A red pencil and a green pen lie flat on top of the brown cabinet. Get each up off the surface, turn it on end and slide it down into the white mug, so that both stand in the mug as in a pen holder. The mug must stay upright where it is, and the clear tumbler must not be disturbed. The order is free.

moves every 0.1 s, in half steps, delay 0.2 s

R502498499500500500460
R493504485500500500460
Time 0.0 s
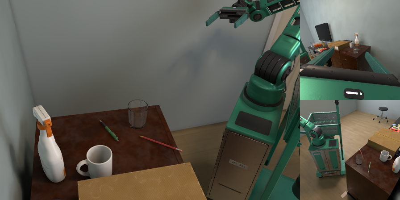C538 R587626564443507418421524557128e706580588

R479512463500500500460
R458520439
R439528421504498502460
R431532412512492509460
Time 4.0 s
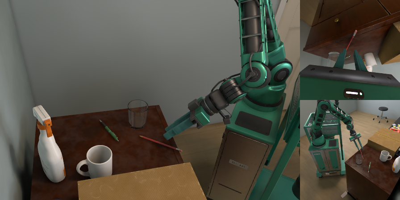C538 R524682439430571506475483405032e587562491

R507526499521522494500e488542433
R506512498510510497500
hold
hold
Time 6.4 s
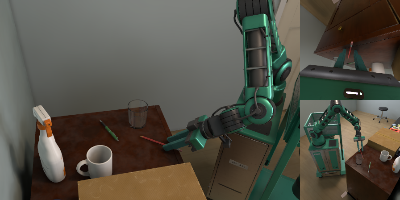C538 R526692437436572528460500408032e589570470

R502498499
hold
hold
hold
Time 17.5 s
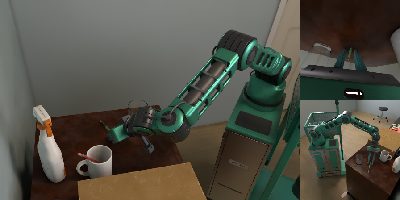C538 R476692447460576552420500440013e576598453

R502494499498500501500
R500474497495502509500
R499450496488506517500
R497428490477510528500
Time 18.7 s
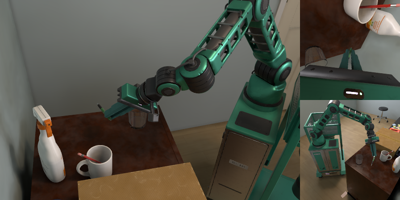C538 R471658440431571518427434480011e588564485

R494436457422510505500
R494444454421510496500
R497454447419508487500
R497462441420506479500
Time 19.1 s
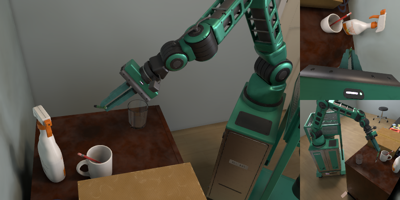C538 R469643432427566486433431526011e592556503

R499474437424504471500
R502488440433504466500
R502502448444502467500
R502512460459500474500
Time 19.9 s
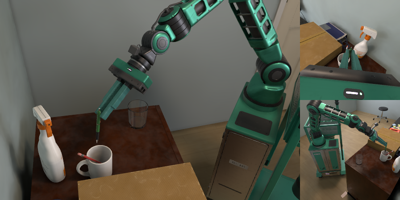C538 R469639412446558438424499565011e579562521

hold
hold
R502498499
hold
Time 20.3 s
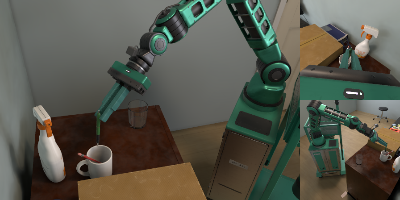C538 R469639412447557438424500565011e579562521

hold
R500522497
R498548494
R497568492
R499570493
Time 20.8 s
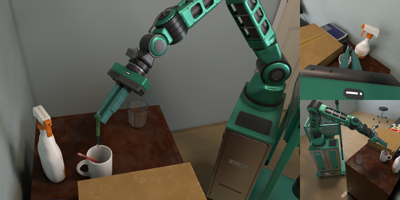C538 R469644411447558438424500565011e577564521

R499570493
R498566494
R499554496
R499536496
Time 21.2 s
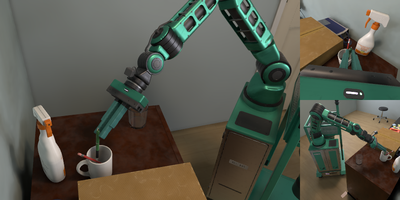C538 R468660410447557438424500565011e569570519

R500518497
R502504499
hold
hold
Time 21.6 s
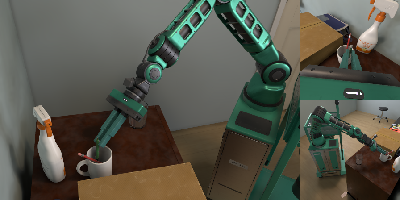C538 R468665409447558438424500565011e567572519

R502498499500500500521
hold
hold
hold
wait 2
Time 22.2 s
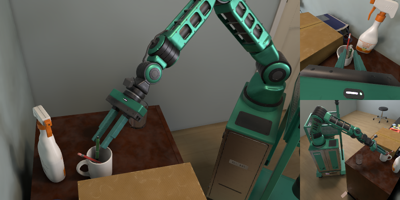C538 R467665409447558438424500565032e567572519

R507484502
R515460509
R523436520502500499500
R529426533506500495500
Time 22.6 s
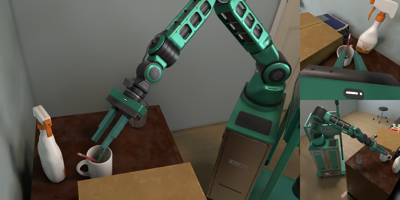C538 R468663410447557438424500565032e569570520

R536422546508500494500
R544428550508500494500
R543436548506500495500e552464521
R535448531505498496500
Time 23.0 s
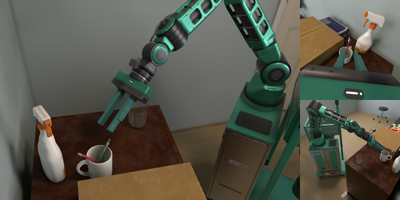C538 R474647418448561440424500565032e583559524

R523464520
R511484507500500497500
R503496500
hold
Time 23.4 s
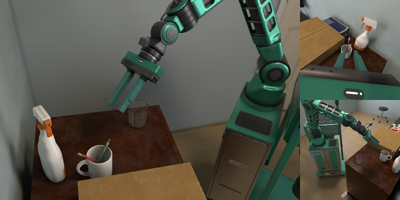C538 R481638425450564442424500565032e592554526

hold
hold
hold
hold
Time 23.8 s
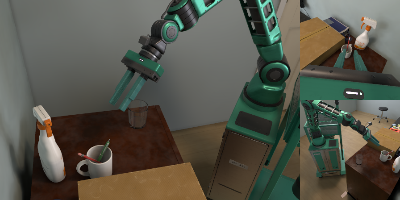C538 R481638425450564442424501565032e592554526

hold
hold
hold
hold
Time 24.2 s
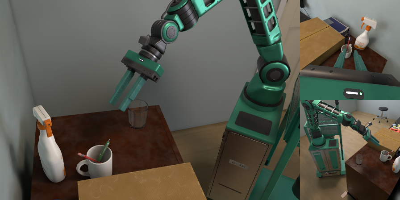C538 R481638425450564442424501565032e592554526

hold
hold
hold
hold
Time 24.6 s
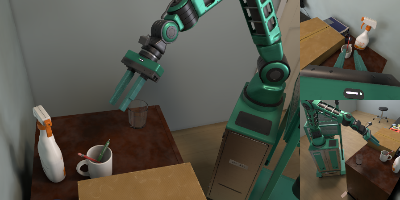C538 R480638425450564442424501565032e592554526

done
